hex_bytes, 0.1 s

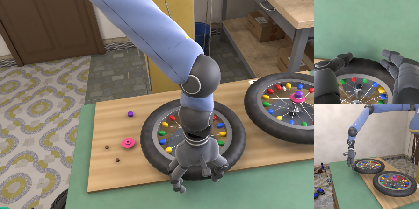R 39 705 442, 0 100 -1, -99 0 -14, 80, tips 0 -51 176, 15 50 178, -15 53 178. Camera 789, -8 67 74, 99 11 0

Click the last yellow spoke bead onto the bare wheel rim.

77F7E77EF800800800794800800800800800800800800800
